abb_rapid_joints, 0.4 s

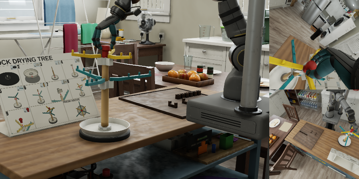R joints -39 16 6 85 16 46 -30, 393 388 330, -1 -1 -100, 41 91 -1, 28, tips 12 18 104, 18 58 105, 3 58 106. Torso joints 579. Base. Camera -714 1361 495, 68 -70 -21, -71 -70 2
MoveAbsJ [-38.8,16.1,5.5,84.6,16.3,46.3,-29.9], vmax, fine, tool0;
g_MoveTo 27.8;
Set_thumb [12.3,17.7,104.3];
Set_index [17.7,58.1,105.4];
Set_middle [3.0,58.3,105.6];
Set_torso [579.2];
Set_base [0.0,0.0,0.0];

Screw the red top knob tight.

MoveAbsJ [-61.1,15.7,-8.3,85.0,-21.1,49.4,41.0], vmax, fine, tool0;
g_MoveTo 13.0;
Set_thumb [14.1,29.8,101.7];
Set_index [17.2,51.5,103.8];
Set_middle [3.3,53.2,104.0];
Set_base [0.0,-0.1,0.0];
